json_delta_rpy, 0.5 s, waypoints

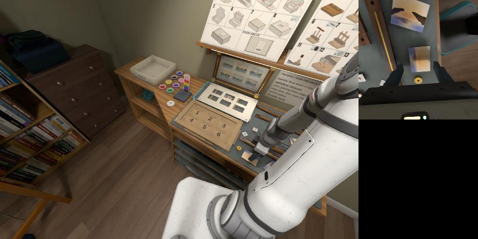R 386 -113 884, 0 0 -100, -92 38 0, 72. Base. Camera -4 172 1526, 59 19 -78, 30 -95 0

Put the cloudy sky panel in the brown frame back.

{"arm": {"position": {"x": -6.5, "y": 0.4, "z": -10.9}, "rotation": {"roll": 0.4, "pitch": 0.2, "yaw": -0.6}}, "base": {"forward": -0.3, "left": 0.0, "turn_left": 0.0}}
